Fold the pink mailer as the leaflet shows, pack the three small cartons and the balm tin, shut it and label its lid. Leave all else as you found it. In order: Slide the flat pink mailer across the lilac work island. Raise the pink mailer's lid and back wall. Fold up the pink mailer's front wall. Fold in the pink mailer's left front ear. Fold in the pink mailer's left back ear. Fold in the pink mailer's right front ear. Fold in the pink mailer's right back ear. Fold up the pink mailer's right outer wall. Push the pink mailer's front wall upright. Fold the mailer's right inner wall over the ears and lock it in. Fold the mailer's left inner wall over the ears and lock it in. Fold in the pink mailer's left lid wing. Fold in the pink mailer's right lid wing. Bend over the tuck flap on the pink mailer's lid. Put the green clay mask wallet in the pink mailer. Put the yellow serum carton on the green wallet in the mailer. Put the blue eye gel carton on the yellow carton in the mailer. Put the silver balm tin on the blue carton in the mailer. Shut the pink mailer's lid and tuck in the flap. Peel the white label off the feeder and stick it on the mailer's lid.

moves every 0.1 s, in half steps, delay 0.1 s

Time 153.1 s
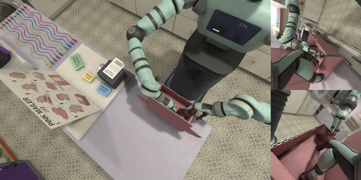C570 R527682291501600498585498447081t515494602i518589604m505589605e489637372 L555667274477590462585500448033t512483605i518438605m503438605e654622258

Rt499500500m501498501
Rm501498501 Le498528504
Le498558508
Rm500498501 Le495574513
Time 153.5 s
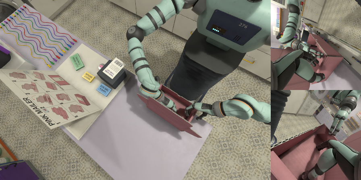C570 R527682291501600498585498447081t514494602i518589604m505589606e489638372 L555667274477590463585500447033t512483605i518438605m503438605e654628259

Rm500499501 L499500502e492580519
Rt498500500 Le489580526
Le487568525
hold
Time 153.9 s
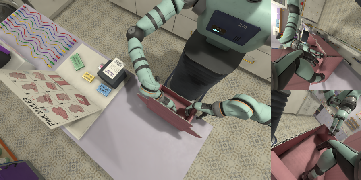C570 R527682291501600498585498447081t514494602i518589604m504589606e489638372 L555667274477590463585500447033t512483605i518438605m503438605e652645264

Rm500499501
L500498500
Rm500499500
Rm499499500
hold
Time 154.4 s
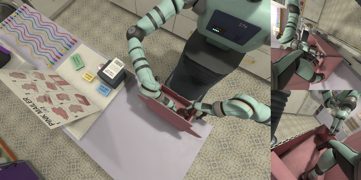C570 R527682291501600499585498447081t514494602i518589604m504589605e489637372 L555667274477590462585500448033t512483605i518438605m503438605e652645264

Rm499500501 L500498500
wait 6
Rm499500501
hold
hold
hold
Rm499501501
hold
hold
hold
Rm499501501
hold
hold
hold
